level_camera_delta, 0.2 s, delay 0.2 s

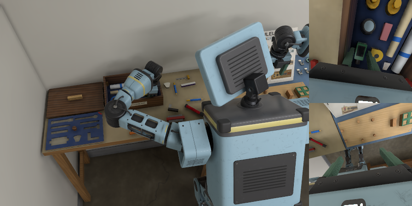R 500 911 877, 0 100 0, 99 0 14, 110. L -60 1153 946, -13 99 -5, -16 3 99, 37. Base. Camera 1183, -2 79 62, 100 3 0

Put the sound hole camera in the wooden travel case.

R500500500 L501500499500500500493 B500500500
